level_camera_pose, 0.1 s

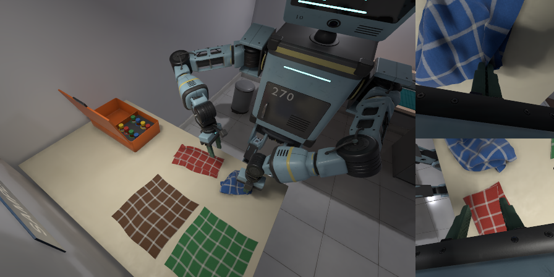R 75 684 544, 28 94 -17, -54 0 -84, 51. L 227 808 415, 0 100 1, 91 0 -42, 2. Base. Camera 831, 4 74 67, 100 -6 0
R519671386528594483446500416051 L557702354500600501591500458002 B500500500

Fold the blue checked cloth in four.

L557701354500600501591500458000
